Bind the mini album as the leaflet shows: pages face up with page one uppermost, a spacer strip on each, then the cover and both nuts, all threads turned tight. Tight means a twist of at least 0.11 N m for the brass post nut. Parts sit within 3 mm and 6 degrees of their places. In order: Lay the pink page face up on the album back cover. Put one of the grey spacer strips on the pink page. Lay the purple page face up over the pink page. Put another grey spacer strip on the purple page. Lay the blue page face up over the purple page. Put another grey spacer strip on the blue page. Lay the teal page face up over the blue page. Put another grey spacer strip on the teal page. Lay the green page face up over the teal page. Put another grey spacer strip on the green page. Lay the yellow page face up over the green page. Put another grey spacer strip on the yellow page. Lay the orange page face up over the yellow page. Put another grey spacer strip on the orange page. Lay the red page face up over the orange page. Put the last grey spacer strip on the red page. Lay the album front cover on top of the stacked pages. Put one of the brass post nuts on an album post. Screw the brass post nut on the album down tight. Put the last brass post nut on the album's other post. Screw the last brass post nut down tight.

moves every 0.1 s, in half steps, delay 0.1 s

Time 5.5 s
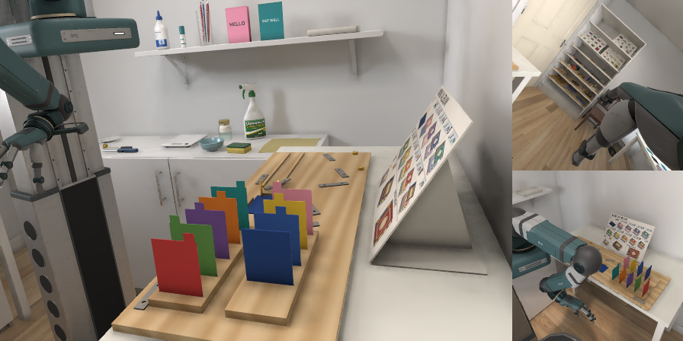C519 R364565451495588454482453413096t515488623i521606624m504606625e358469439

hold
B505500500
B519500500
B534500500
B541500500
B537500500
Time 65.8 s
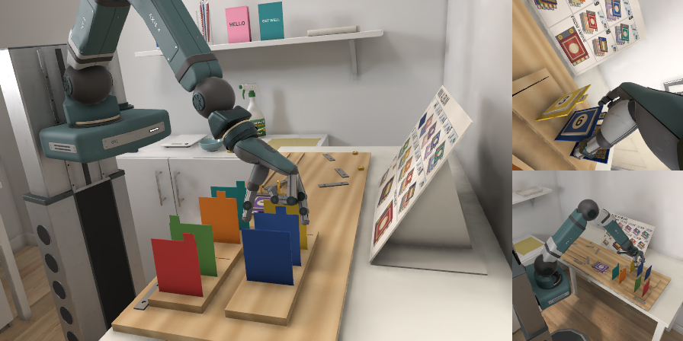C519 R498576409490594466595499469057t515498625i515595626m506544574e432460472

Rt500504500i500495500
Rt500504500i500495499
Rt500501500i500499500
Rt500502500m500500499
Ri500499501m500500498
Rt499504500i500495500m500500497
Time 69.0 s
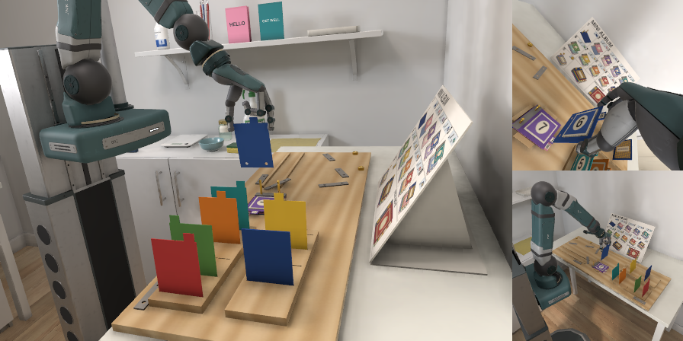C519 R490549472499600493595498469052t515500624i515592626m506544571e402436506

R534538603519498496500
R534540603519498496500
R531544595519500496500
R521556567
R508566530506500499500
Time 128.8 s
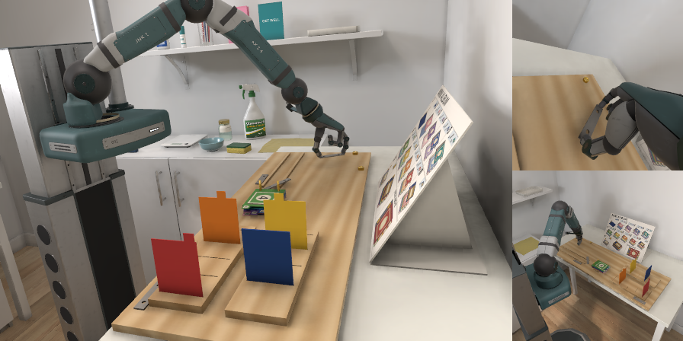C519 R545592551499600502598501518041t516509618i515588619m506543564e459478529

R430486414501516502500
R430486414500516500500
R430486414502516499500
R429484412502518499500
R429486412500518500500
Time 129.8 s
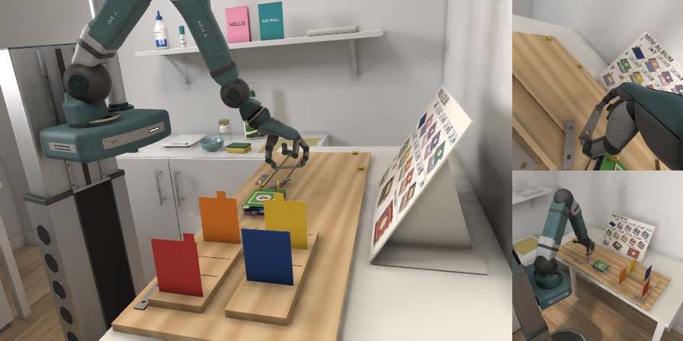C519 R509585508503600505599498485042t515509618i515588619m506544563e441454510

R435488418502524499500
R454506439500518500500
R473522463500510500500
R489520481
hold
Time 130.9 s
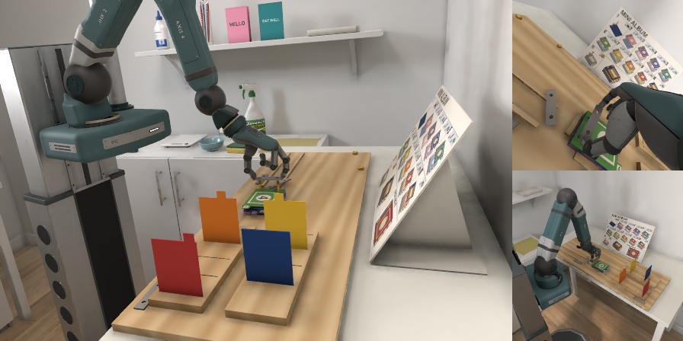C519 R496586493505600505595497470042t515509618i515588619m506544563e437451502

R503502498499496510500
R503504498499496510500
R502506499
hold
R500506500
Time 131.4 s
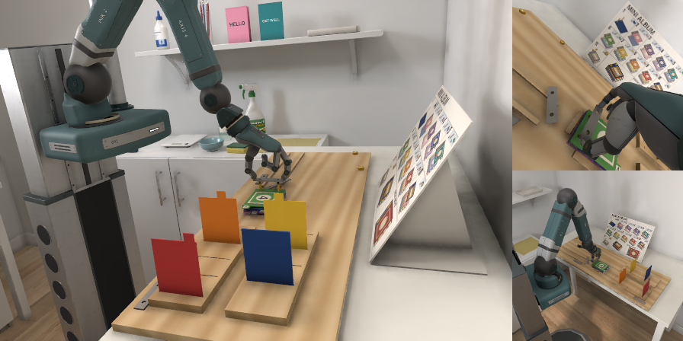C519 R497587493499600505596502472042t515509618i515588619m506544563e437452501

R498508501
R500510500
R500510500
R500510500
R500508500
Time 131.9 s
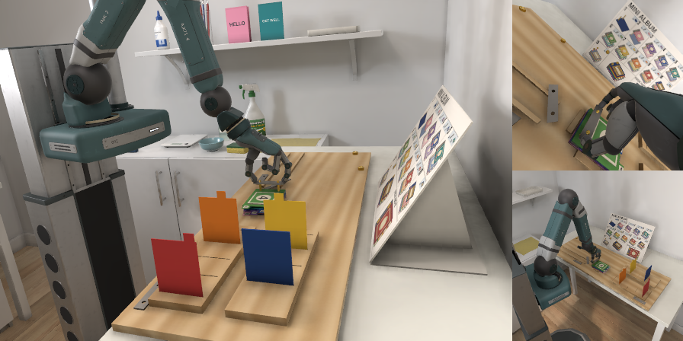C519 R497589493499600505596502472042t515509618i515588619m506544563e439453501

R500508500
R500510500
R500512500
R500510500
R500508500
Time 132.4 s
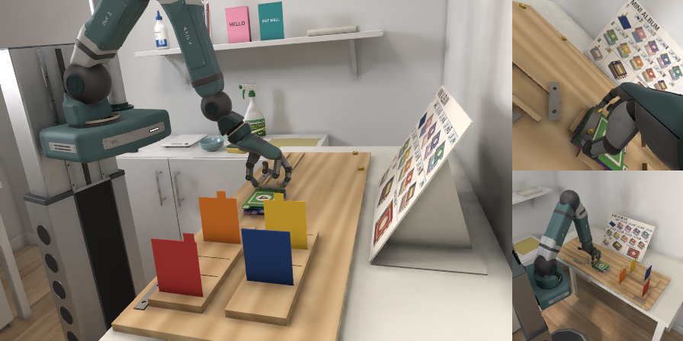C519 R497592493499600505596502472042t515509619i515588619m506544563e441455501

R500510500
R500510500
R500508500
hold
hold
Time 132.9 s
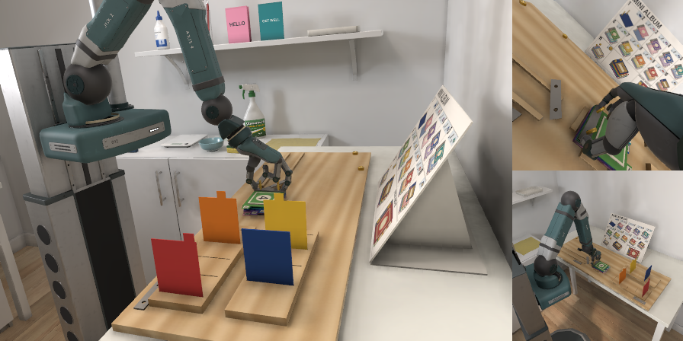C519 R497594493499600505596502472042t515509619i515588619m506544563e443457500

hold
hold
Rt499503499i501494499
R500496500t500501500i500501500
R500494500t500499503i500503503
R500492500t500499502i500501502
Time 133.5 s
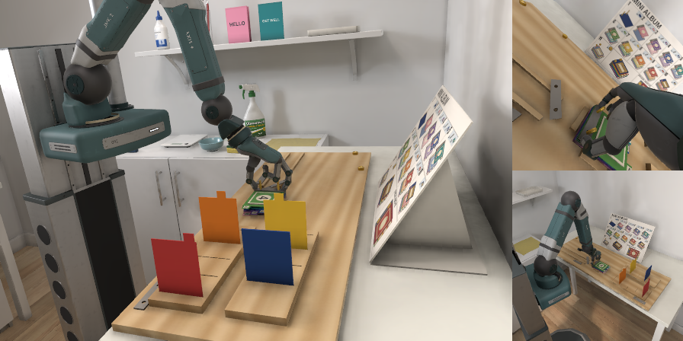C519 R497594493499600505596502472042t515509618i515588618m506544563e443456500

R499488498t500497504i500503505m500500502
R500484496t499496503i500504504m500499506
R500480477496500500500t498489503i500506504
R504478451493502500500t501490502i500506502m500500506
R506474424491504501500t503492501m500500506
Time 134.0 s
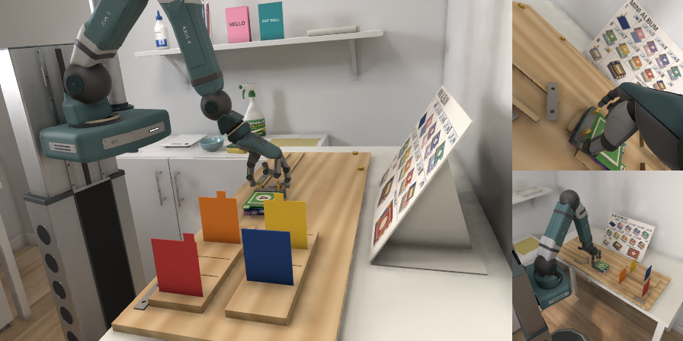C519 R497589490499600503596502472055t514500624i515597625m506543568e439453499

R508468404488504503500t501497500
R508464393485504502500i501499500m500500503
R509464390485504502500
R508464388485504502500
R508462388485502502500
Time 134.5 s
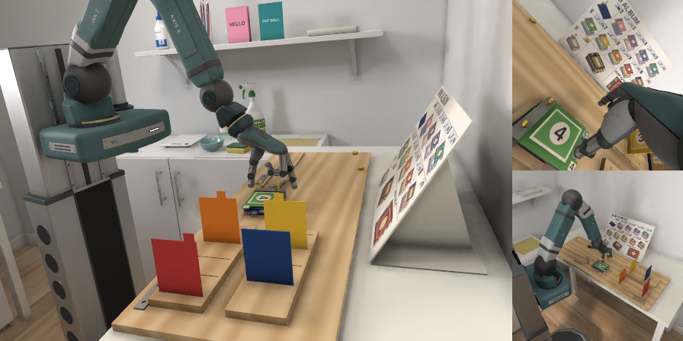C519 R499582467498600494595500469061t515495625i515598626m506543574e434451492

R506462389485500502500
R506464389484500505500
R506464389485500506500
R507466391485498506500
R506482404486498504500
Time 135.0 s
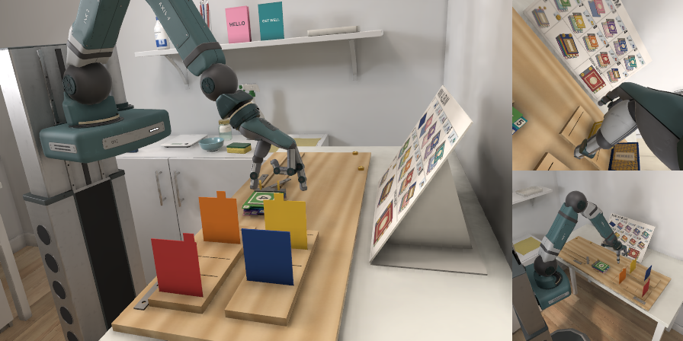C519 R502571436494598480595499468061t515495624i515599626m506543574e430452483

R503504424489498502500
R501526455494500501500
R500538481
R498528497
hold
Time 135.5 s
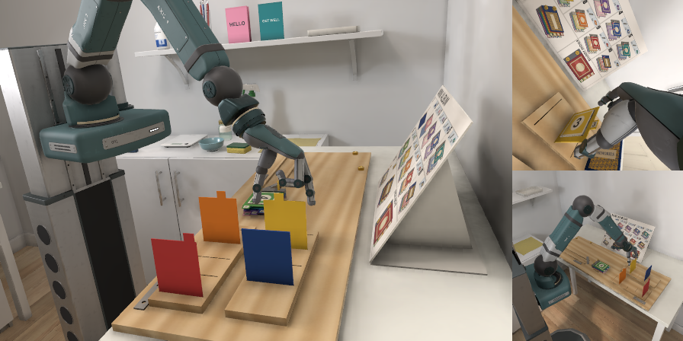C519 R503575423492596474595500469061t515495624i515599626m506543574e432457478

hold
R500500500
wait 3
Rt500505500i500495500
hold
Rt500504500i500496500
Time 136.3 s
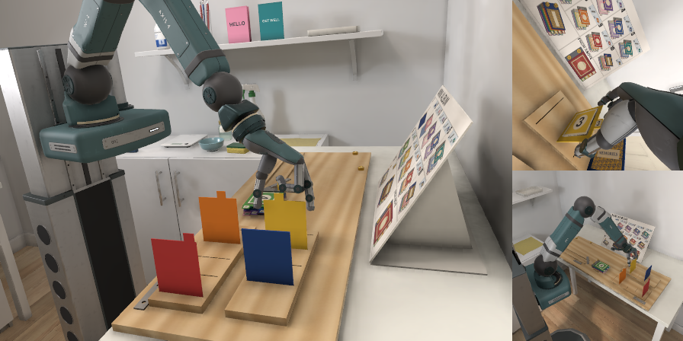C519 R503576423492596474595499469056t515498625i516595626m506543574e433457477

Rt500504500i500496500
Rt500504499i500496499
Rt500502500i500499500
Rm500500498
hold
Rt500505500i500495500m500500498
Rm500500498
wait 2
R500498496501500502500
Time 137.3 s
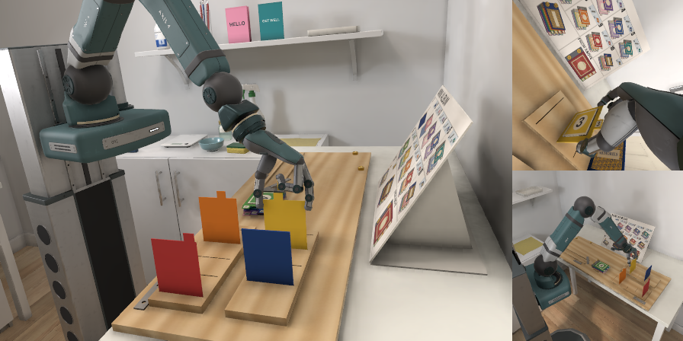C519 R503576423492596474595499469052t515501624i515593625m506544571e433457477

R498496492
R499482494
R499464498
R500438504
R499424514
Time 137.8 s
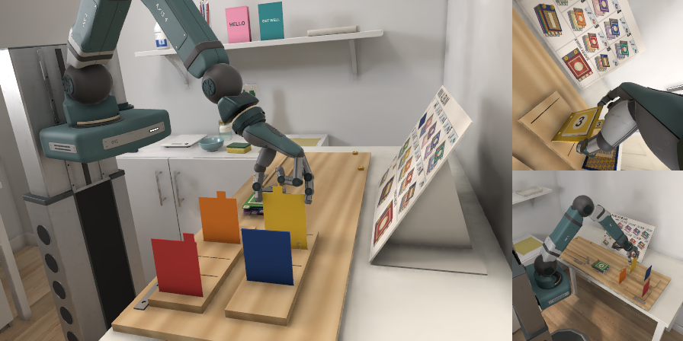C519 R502571422491596474595500469052t515501624i515593625m506544571e431456478

R496436549506502499500
R495462585511504496500
R495484605515504494500
R495496612515502494500
R496500614515502494500
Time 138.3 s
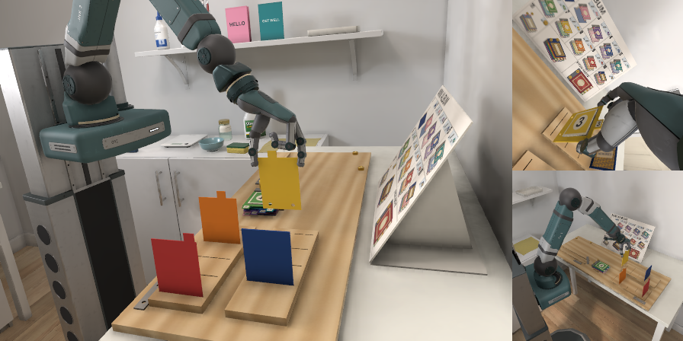C519 R501559443496598483594498467052t515501624i515593625m506544571e422445491

R497500616516502493500
R497500616518500494500
R495500617516498495500
R497500616517498497500
R498500618517498497500
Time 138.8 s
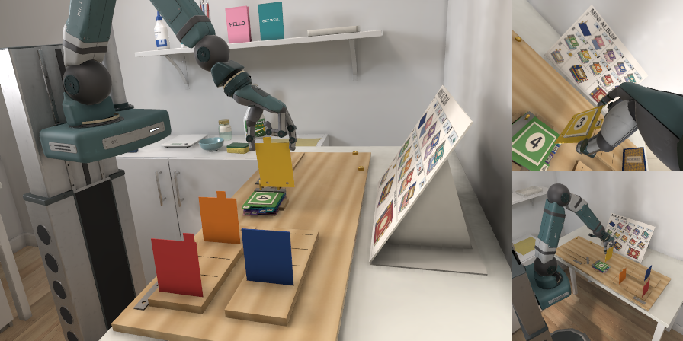C519 R500559469501600495594498467052t515501624i515593625m506544571e418441499

R499500619517496497500
R497504616517496497500
R495522594513496499500
R495542566509496499500
R493552520503498501500
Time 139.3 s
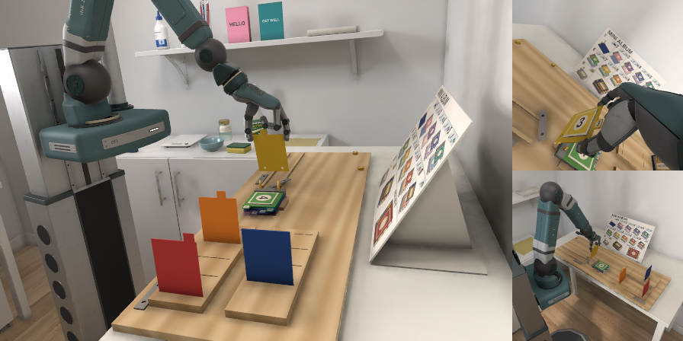C519 R498562495503600508595500470052t515501624i515593625m506544571e416440507

R490550480497500502500
R483538452490500503500
R479526438489500504500
R480528435488500503500
R481536437488500503500
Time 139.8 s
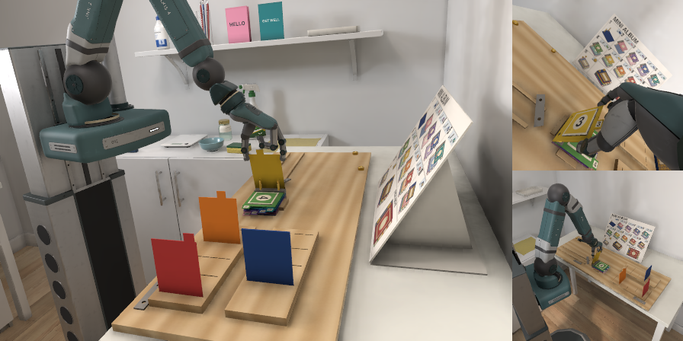C519 R495572487500600502596501470052t515501624i515593625m506544571e423443503

R483546445490500503500
R487550454492500502500
R489548467494500501500
R492542479
R496526489498500501500
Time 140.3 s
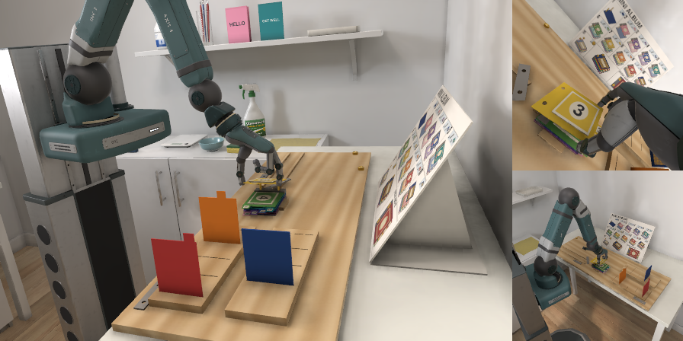C519 R492584476498600495596500471052t515501624i515593625m506544571e432449496

hold
hold
hold
hold
hold
hold
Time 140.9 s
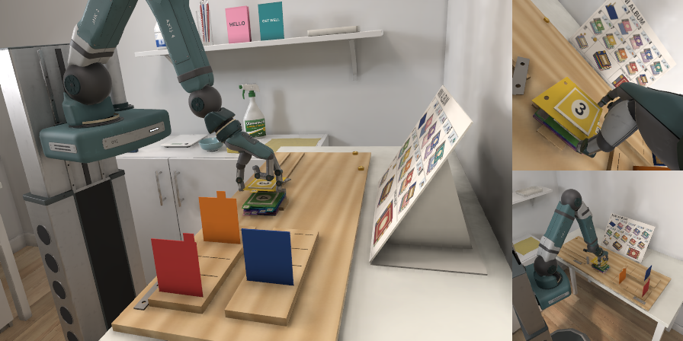C519 R491587475498600495596501471052t515501624i515593625m506544571e434451494

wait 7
R496502489497500499500
R494502478496498500500t499503501i500496501
R495502480496498500500
R497500488
Rm500500501
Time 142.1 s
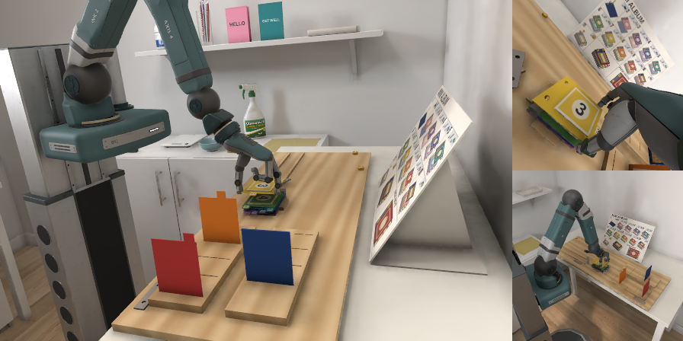C519 R490587472498600492596500471052t515501624i515592625m506544571e434452493

R501502497500500500500i500497500
R499504498
R498504501
R498506501
R500510500
